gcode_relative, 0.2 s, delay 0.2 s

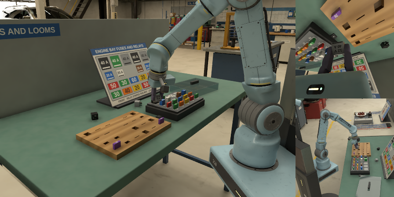R 392 -213 122, 7 -19 -98, 94 34 0, 27. Base. Camera 576 676 429, -16 -93 -33, -99 17 0

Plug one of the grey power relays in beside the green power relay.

G91 G1 X-13.5 Y-30.0 Z3.0 A8.5 B3.7 C3.3 S18.0
